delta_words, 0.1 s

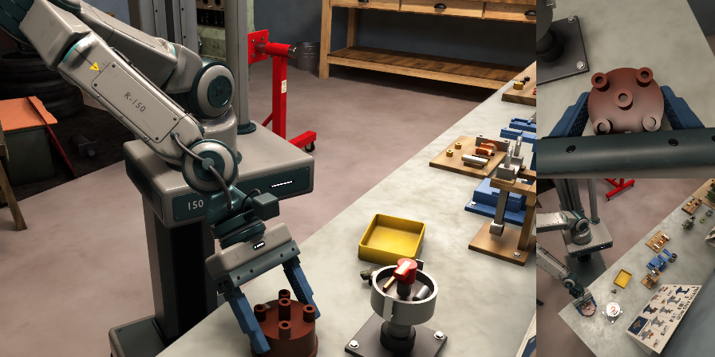R 23 453 526, 44 76 -48, -74 1 -67, 79. Camera 490, 0 42 91, 100 0 0

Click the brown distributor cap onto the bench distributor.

R right 1 up 23 close 10
